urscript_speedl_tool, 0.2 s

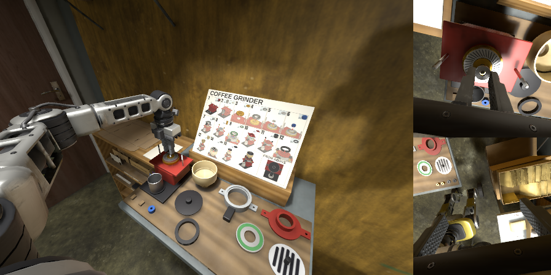R 372 8 -5, 0 100 0, 86 0 -51, 110. L -155 385 503, 0 100 0, 85 0 -53, 21. Base. Camera 550, 0 54 84, 100 0 0

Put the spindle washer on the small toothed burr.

speedl(in_tool([0.000, 0.000, 0.000, 0.00, 0.00, 0.00]), a=5) # right
rq_move(0) # right
speedl(in_tool([-0.005, 0.001, 0.000, 0.00, 0.00, 0.00]), a=5) # left
rq_move(255) # left
set_base([0.000, 0.000, 0.00])
